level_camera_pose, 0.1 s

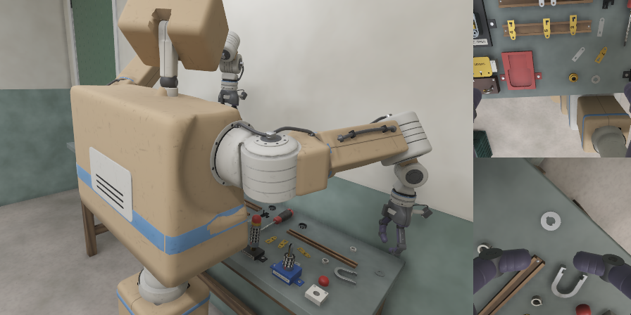R 472 476 699, -1 100 0, -9 0 -100, 34, tips 0 -25 130, 0 25 130. L -19 242 1036, 0 100 0, 71 0 -70, 126, tips 0 75 146, 0 -74 147. Base. Camera 569, 2 32 95, 100 -7 0
R618619425499600500491500400034t500500500i500500500 L495561509500600500571500430126t500500500i500500500 B500500500

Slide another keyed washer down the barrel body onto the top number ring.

R619629425500600500491500400034t500499500
